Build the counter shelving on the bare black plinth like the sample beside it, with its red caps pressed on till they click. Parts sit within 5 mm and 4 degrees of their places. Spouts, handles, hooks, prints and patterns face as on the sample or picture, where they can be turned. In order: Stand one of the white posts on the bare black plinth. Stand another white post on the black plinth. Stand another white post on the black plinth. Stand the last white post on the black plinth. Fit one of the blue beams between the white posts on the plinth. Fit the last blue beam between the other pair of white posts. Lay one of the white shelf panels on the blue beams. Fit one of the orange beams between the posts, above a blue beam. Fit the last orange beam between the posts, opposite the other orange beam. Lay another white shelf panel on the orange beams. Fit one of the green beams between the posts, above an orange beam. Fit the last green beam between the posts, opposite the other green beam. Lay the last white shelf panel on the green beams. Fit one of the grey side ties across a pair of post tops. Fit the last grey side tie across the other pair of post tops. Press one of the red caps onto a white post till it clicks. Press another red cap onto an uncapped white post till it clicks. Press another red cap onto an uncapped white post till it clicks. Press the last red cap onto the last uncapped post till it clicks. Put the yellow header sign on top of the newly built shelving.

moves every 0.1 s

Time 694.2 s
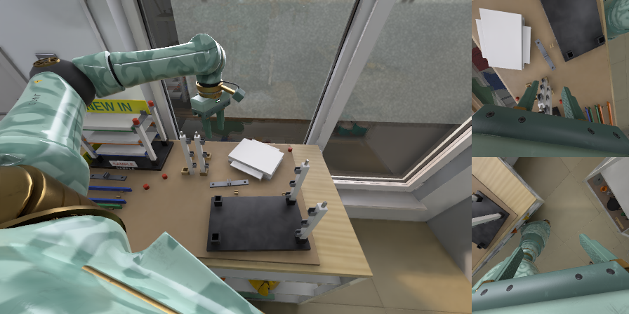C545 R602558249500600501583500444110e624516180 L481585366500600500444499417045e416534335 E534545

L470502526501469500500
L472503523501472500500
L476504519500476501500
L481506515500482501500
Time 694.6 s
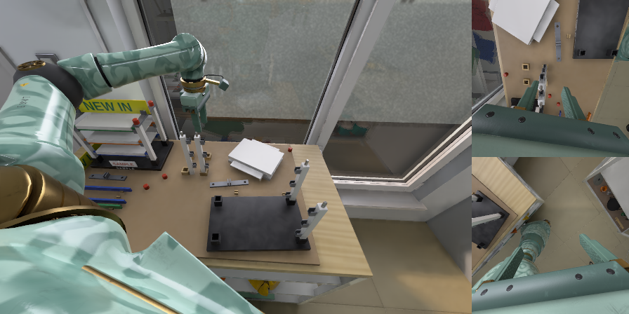C545 R602558249500600501583500444110e624516180 L470586375500600500479500402045e411534333 E534545

L485508513501489500500
L488510510501494500500
L491510506
L495509503
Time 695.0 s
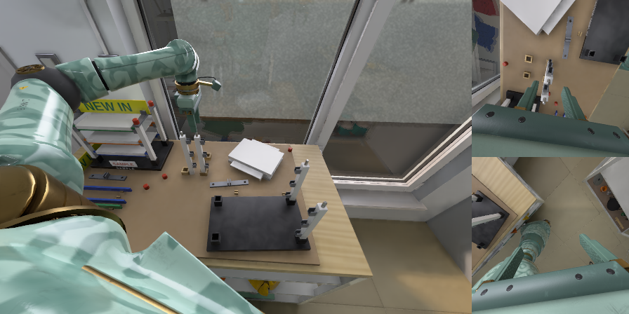C545 R602558249500600501583500444110e624516180 L463591380499600500495500400045e410536332 E534545

L497508502
L498506502
hold
hold
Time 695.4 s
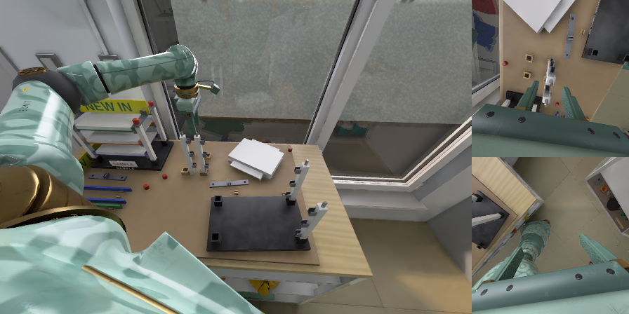C545 R602558249500600501583500444110e624516180 L462593381499600500495500400045e410537332 E534545

hold
hold
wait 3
L500507499
L500516499
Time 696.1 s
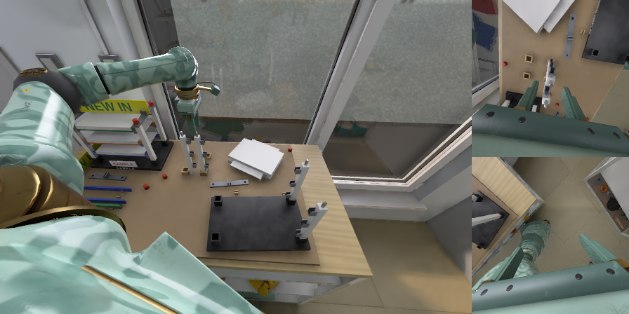C545 R602558249500600501583500444110e624516180 L462596381499600500494500400045e410537332 E534545

L500521500
L500520500
L500519500
L500518500
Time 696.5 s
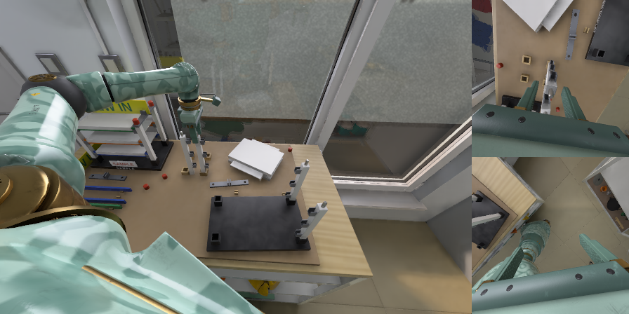C545 R602558249500600501583500444110e624516180 L462605381499600500494500400045e410540332 E534545

L500515500
L499512499
L500506499
hold
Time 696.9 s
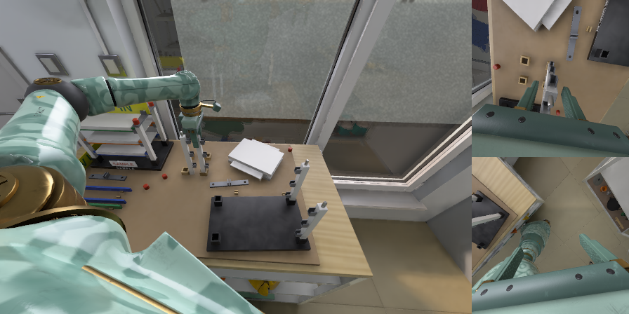C545 R602558249500600501583500444110e624516180 L462609381499600500494500400045e411541332 E534545

L500499500
L500499500500500500460
L499499500500500500460
L500500500500500500460
L500500500500500500481
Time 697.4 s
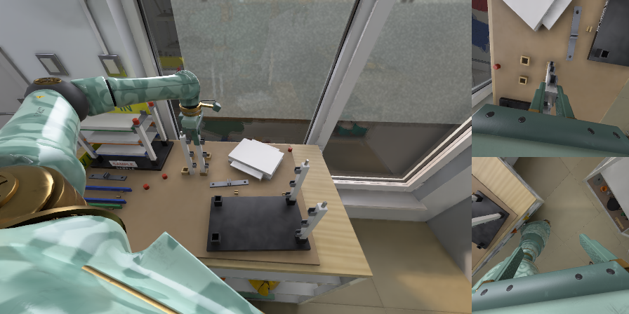C545 R602558249500600501583500444110e624516180 L462609381499600500494500400019e411541332 E534545

hold
hold
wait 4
L500492500
L500484500
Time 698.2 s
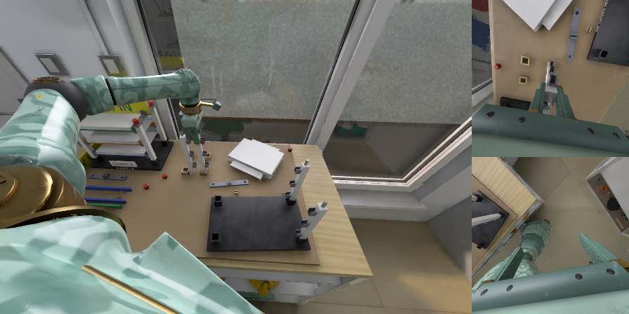C545 R602558249500600501583500444110e624516180 L462607381499600500494500400019e411541332 E534545

L500477499
L500473499
L500472499
L502471497
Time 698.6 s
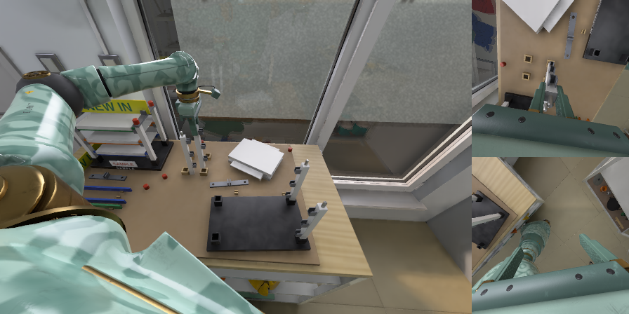C545 R602558249500600501583500444110e624516180 L463596381499600500494500400019e410538332 E534545

L507470485500499500500
L513470472500498500500
L518476462500498500500
Re500500501 L521482456500498500500e497490497
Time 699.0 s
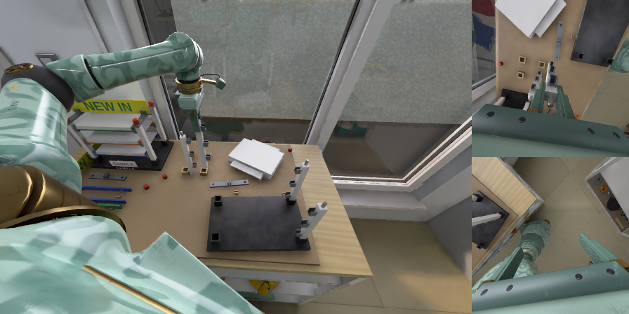C545 R602558249500600501583500444110e624516180 L469584368499600501497501400019e408535331 E534545

L521485454499498500500
L522485452499498500500
L521486453499498500500
L521488455499498500500
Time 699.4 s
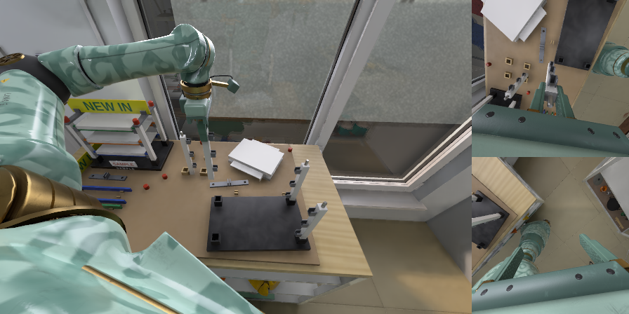C545 R602558249500600500583500444110e624516180 L479578348499600501500501400019e408531331 E534545

L516499464
L511511476499499500500
L506515487
L502513495
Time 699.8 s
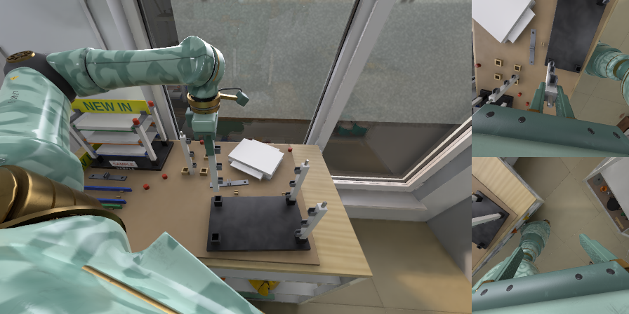C545 R602558249500600501583500444110e624516180 L483581340499600501501501400019e411530333 E534545

L500509499
L500506499
L500503500
hold
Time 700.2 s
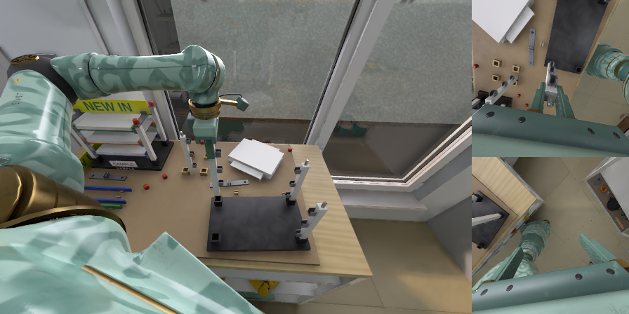C545 R602558249500600501583500444110e624516180 L483584340499600500501500400019e411532333 E534545

hold
hold
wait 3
L500507499
L500515499
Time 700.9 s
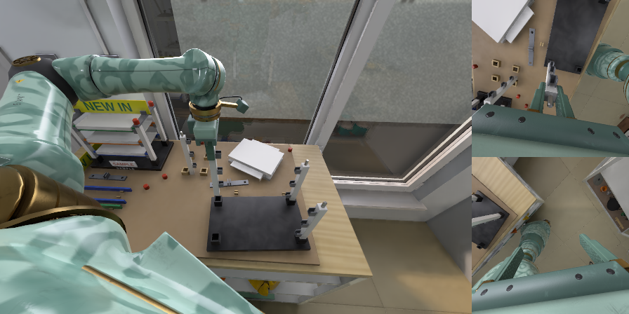C545 R602558249500600501583500444110e624516180 L483587339499600500501500400019e411532333 E534545

L500519499
L500518499501499500500
L500513499
L500508499
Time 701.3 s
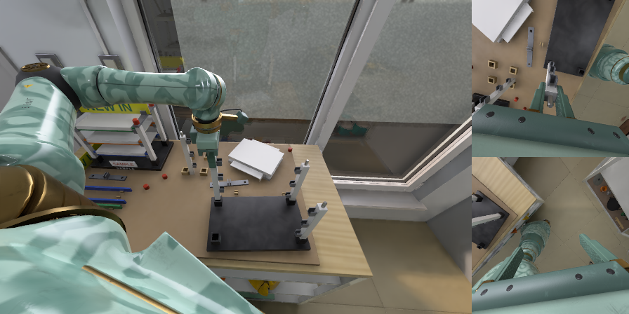C545 R602558249500600501583500444110e624516180 L483594339499600501502501400019e411535333 E534545

L499505499
L499504500
L500504500
L500503500
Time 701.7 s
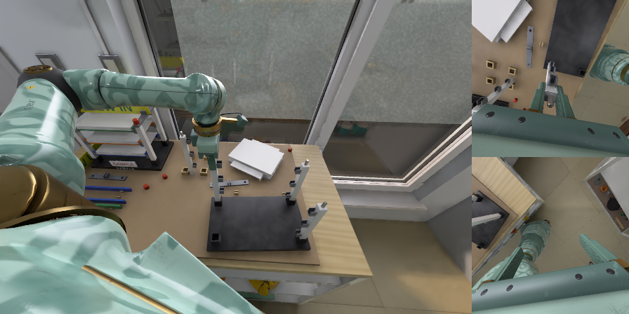C545 R602558249500600501583500444110e624516180 L483596339499600501502501400019e411536333 E534545

L500502499
hold
hold
hold
L500503500
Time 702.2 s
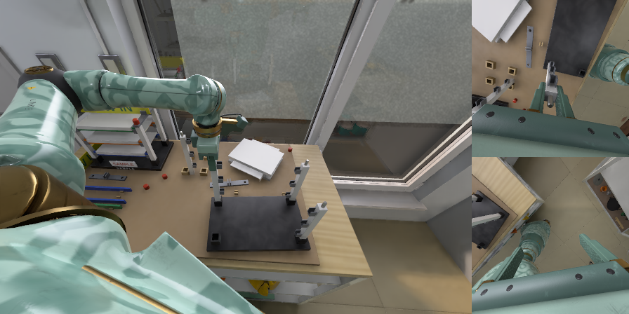C545 R602558249500600501583500444110e624516180 L483597339499600501502501400019e411536333 E534545

L500508500
L500511500
L500510500
L499509500
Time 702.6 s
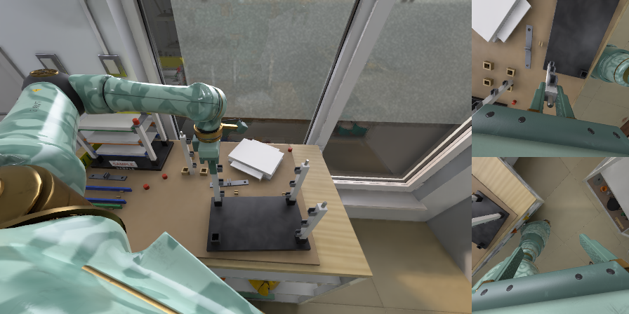C545 R602558249500600501583500444110e624516180 L483601339499600501502501400019e412538333 E534545

L499507499
L500505499
L500504500
L500503500
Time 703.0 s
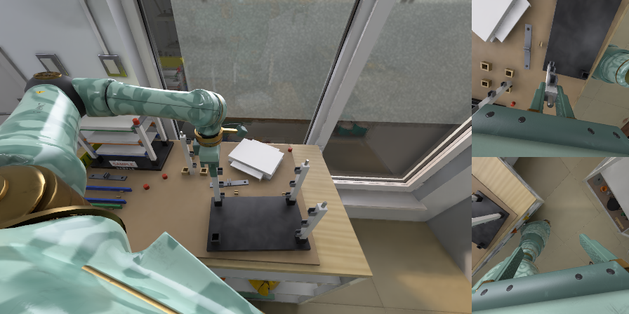C545 R602558249500600501583500444110e624516180 L483604339499600501502501400019e412539333 E534545

hold
hold
L500501500500500500520
hold
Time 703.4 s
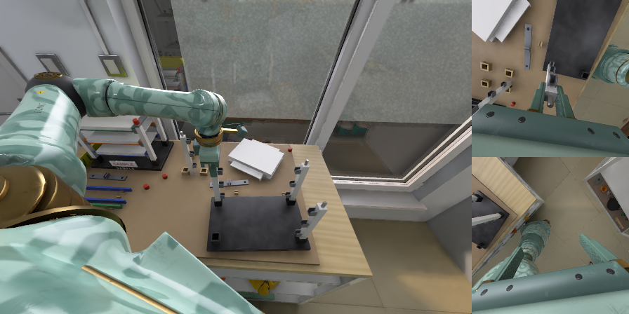C545 R602558249500600501583500444110e624516180 L483604339499600501502501400031e412539333 E534545

hold
hold
L499496499
L499489499
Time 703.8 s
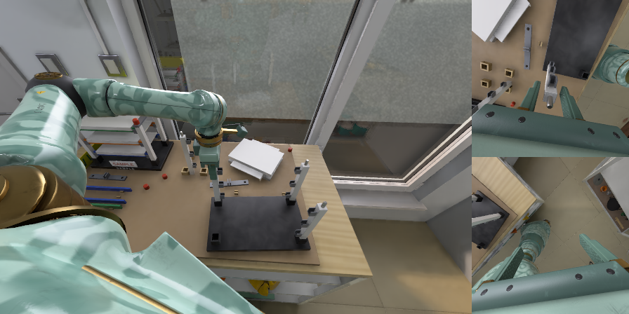C545 R602558249500600501583500444110e624516180 L483604339499600501502501400039e412539333 E534545

L500482500
L500477500
L500475499
L500474499
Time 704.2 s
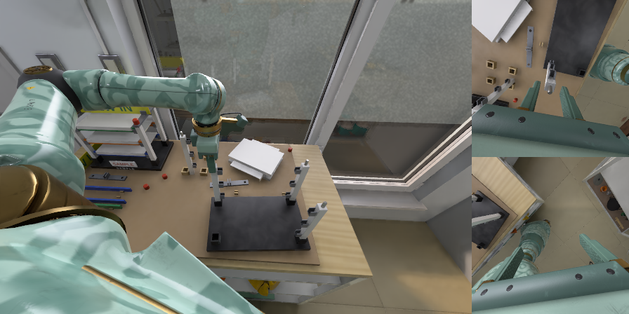C545 R602558249500600501583500444110e624516180 L483596339499600501502501400039e411536333 E534545

L500473500
L500471500
L500474500
L500480500
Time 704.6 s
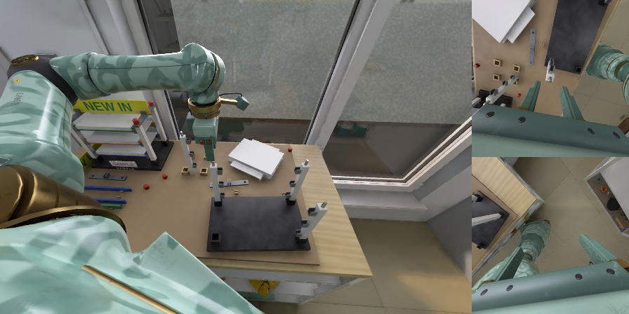C545 R602558249500600501583500444110e624516180 L483582339499600501502501400039e411531333 E534545

L500488500
L500495500
hold
hold
hold
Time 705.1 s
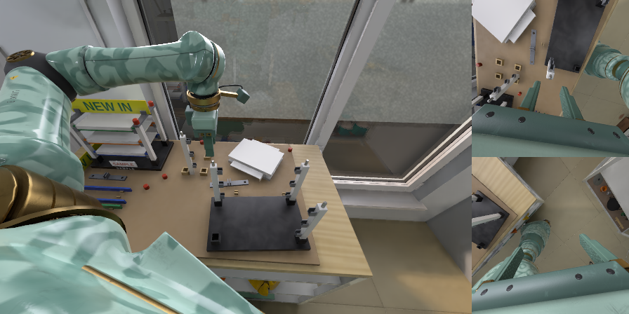C545 R602558249500600501583500444110e624516180 L483579339499600501502501400039e412530333 E534545

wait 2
B500500503
B501500513
B502500527
B502500541
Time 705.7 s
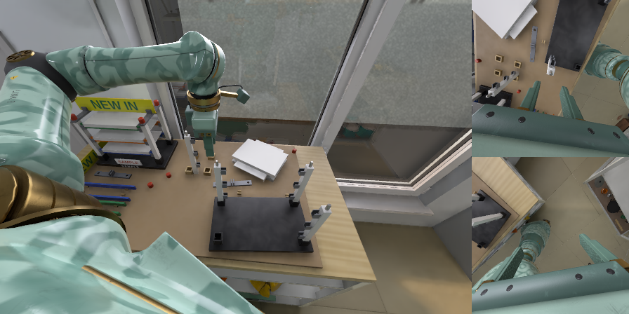C545 R602558249500600501583500444110e624516181 L483579339499600501502501400039e412530333 E534545

B503501553
B503501563
B503501568
B504501572
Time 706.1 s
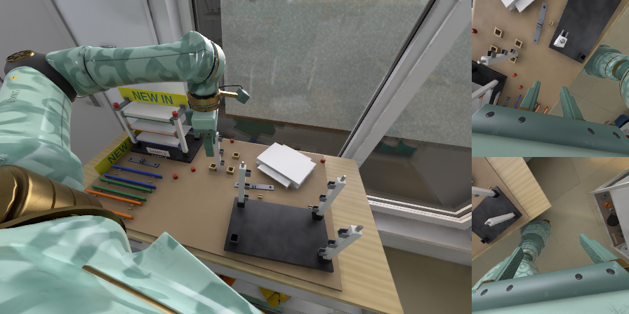C545 R602558249500600501583500444110e624516180 L483579339499600501502501400039e412530333 E534545

B504501572
B504501570
B503500563
B503500555
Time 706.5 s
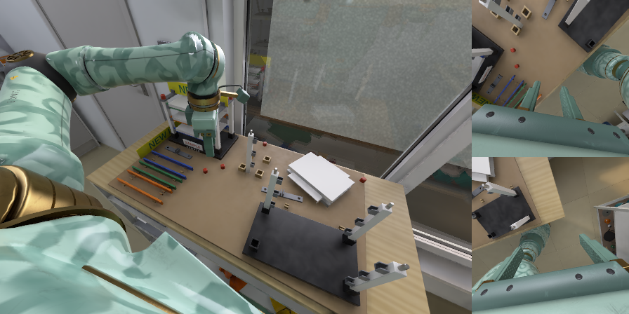C545 R602558249500600500583500444110e624516180 L483579339499600501502501400039e412530332 E534545

L500499498 B503501544
B502501531
B501500516
hold
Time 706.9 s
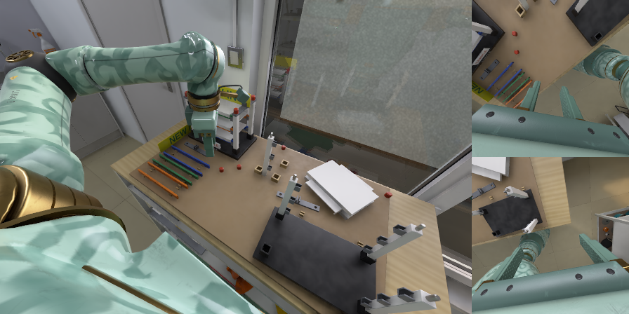C545 R602558249500600500583500444110e624516180 L483579339499600501502501400039e412530332 E534545

hold
hold
hold
hold
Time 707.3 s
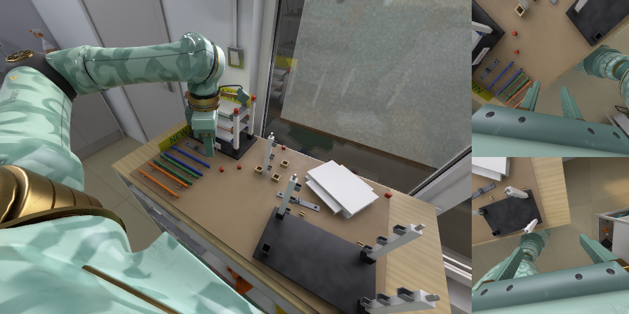C545 R602558249500600501583500444110e624516180 L483579339499600501502501400039e412530333 E534545

L507501505500501500500
L516501512500503500500
L526503521500507500500
L534505528500510500506
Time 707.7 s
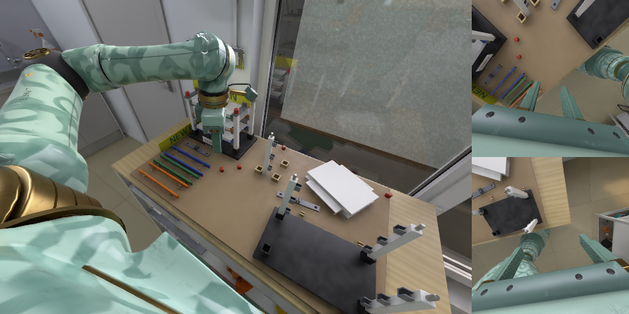C545 R602558249500600501583500444110e624516180 L490580344499600501497501400039e418530336 E534545

L540505532500511500500
L542505533500512499500
L543505534500513499500
L542505534501513499500
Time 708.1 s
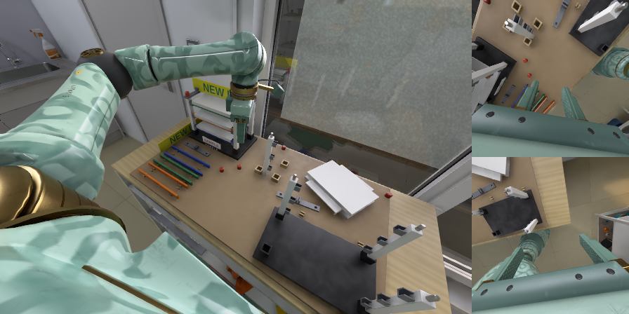C545 R602558249500600501583500444110e624516180 L507583359499600500479499402045e437532342 E534545

L542505534501513499500
L541506534501513499500
L540508533501512499500
L537510530501511499500
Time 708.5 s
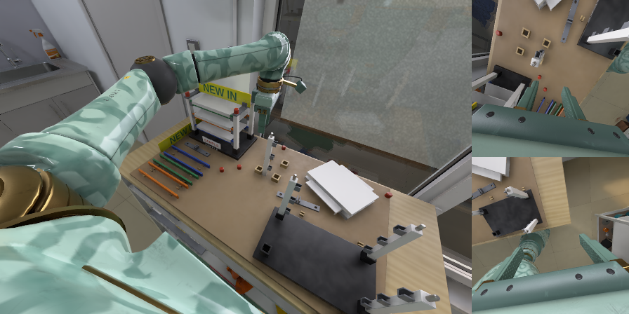C545 R602558249500600501583500444110e624516180 L525586373499600499461499408045e460536343 E534545

L526514521501508499500
L515517512501505499500
L506515506
L502511502
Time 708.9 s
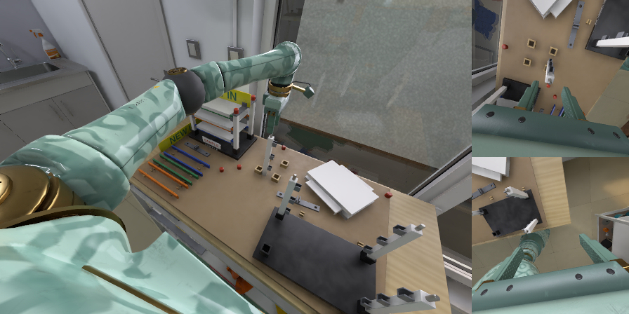C545 R602558249500600501583500444110e624516180 L533593379499600499453499412045e472540341 E534545

hold
L500501500
L500500500
hold
hold
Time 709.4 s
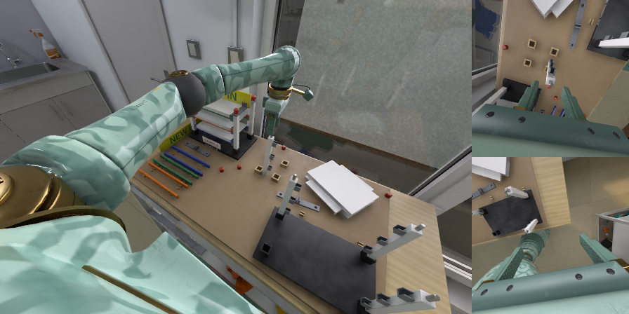C545 R602558249500600501583500444110e624516180 L533594380500600500453500412045e472541341 E534545

hold
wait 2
L500507500
L500515500
L499519500500501500500
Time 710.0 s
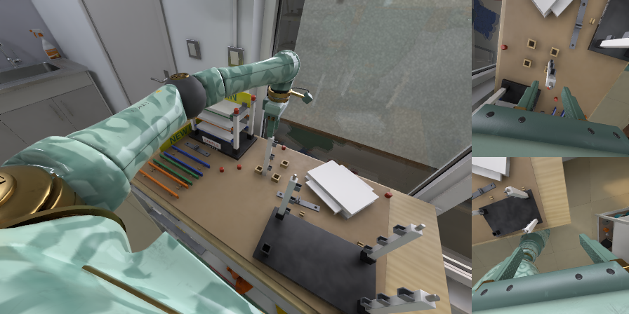C545 R602558249500600501583500444110e624516180 L533598380500600500453500412045e472543341 E534545

L499521499
L500520499
L500518499
L500514500
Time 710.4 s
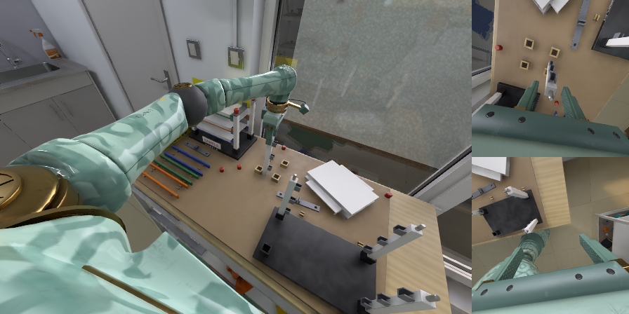C545 R602558249500600501583500444110e624516180 L533606380500600500452500412045e473547340 E534545

L500511500
L500506500
hold
hold
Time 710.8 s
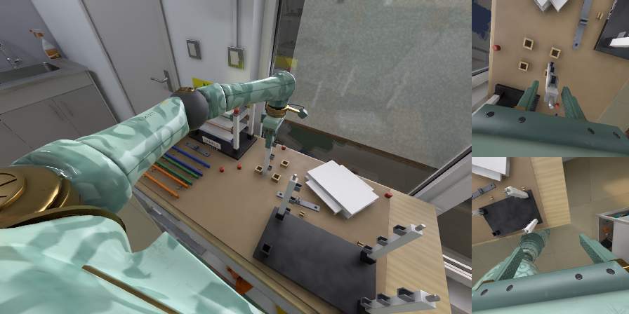C545 R602558249500600501583500444110e624516180 L533610380500600500452500412045e473549340 E534545

L499500499500500500460
L499500499500500500460
L499499500500500500466
hold
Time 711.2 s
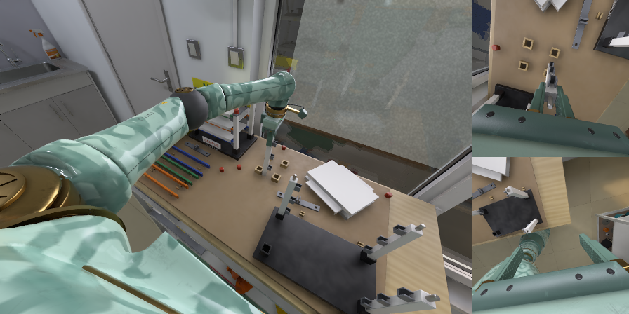C545 R602558249500600501583500444110e624516180 L533610380500600500452500412019e473549340 E534545

L500499500
hold
hold
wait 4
L499498499
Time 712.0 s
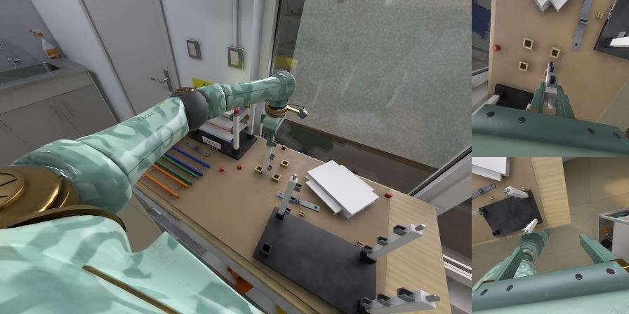C545 R602558249500600501583500444110e624516180 L533610380500600500452500412019e473549340 E534545

hold
hold
hold
L500491500
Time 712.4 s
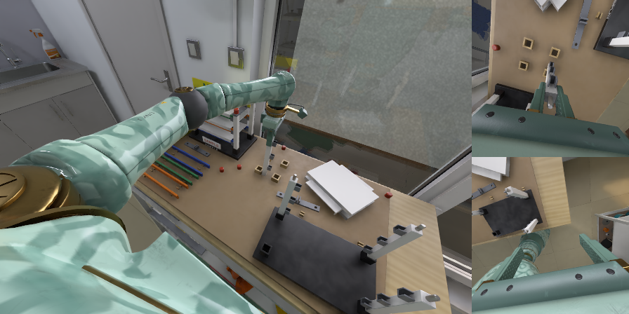C545 R602558249500600501583500444110e624516180 L533609379500600500452499412019e473549340 E534545

L500483500
L500477499
L500474499
L499471498
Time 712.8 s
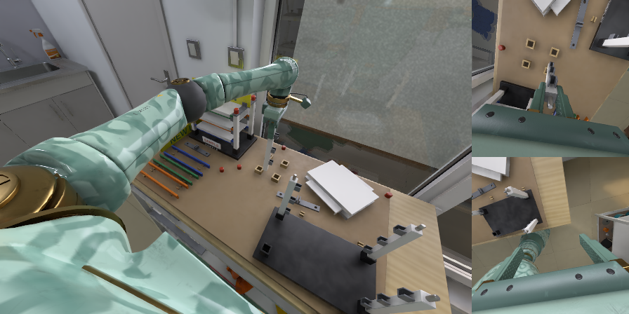C545 R602558249500600501583500444110e624516180 L533599379500600500452500412019e472545341 E534545

L495471496e491482503
L486473486
L476475473
L469481464
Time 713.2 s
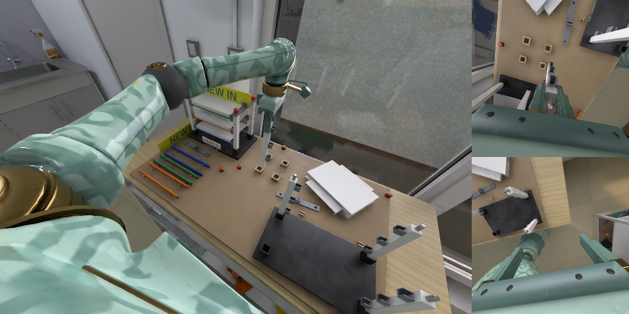C545 R602558249500600501583500444110e624516180 L526588372500600501453501412019e462538343 E534545

L467488459
L469491456
L474492454499501501500
L480492450
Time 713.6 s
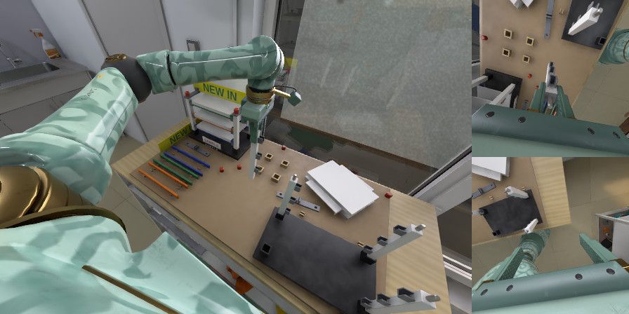C545 R602558249500600501583500444110e624516180 L514583353500600501452501412019e444534343 E534545

L485492448
L490491447
L495491446
L502492447499501500500
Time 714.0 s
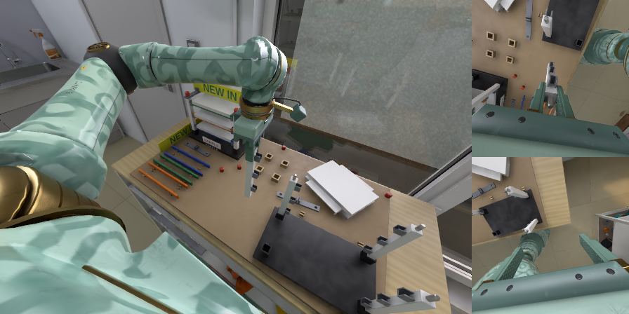C545 R602558249500600501583500444110e624516180 L511580330501600501452501413019e439529342 E534545

L507492447
L513492449
L518493450
L521496454
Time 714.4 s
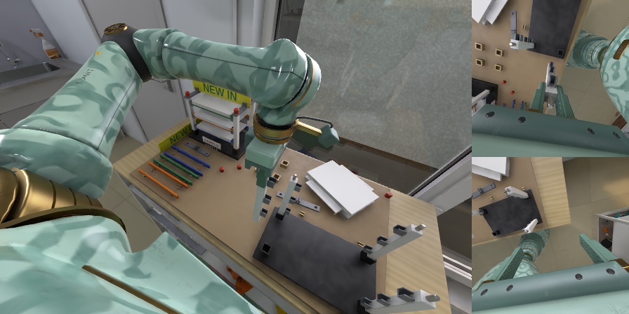C545 R602558249500600500583500444110e624516180 L517577308501600500451501413019e451522342 E534545

L521501459
L516507469
L510511481
L505512489
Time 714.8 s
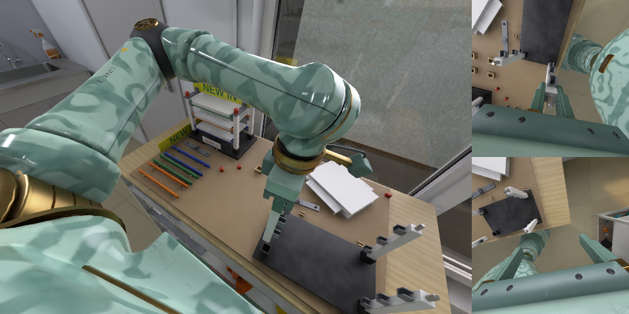C545 R602558249500600501583500444110e624516180 L524580296501600500451500413019e465520340 E534545

L502511495
L500509498500501500500
L500507499
hold
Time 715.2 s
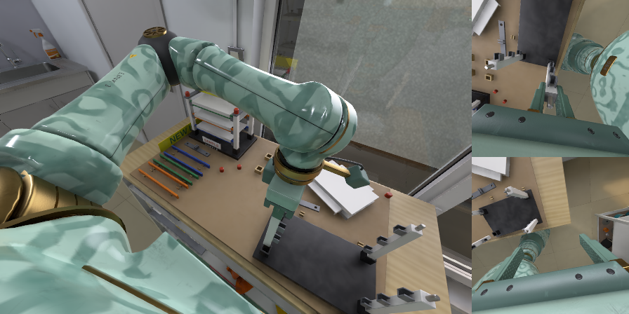C545 R602558249500600501583500444110e624516180 L524584296501600500450500413019e467523341 E534545

hold
hold
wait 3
L500508499
L500516499
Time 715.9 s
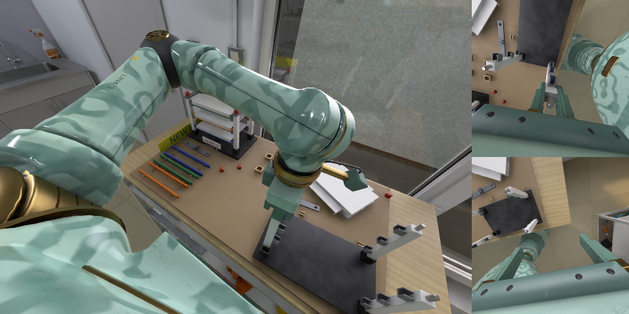C545 R602558249500600501583500444110e624516180 L524587295501600500450500413019e467524341 E534545

L500519499e500519504
L500519499500500499500
L500514500
L500508500
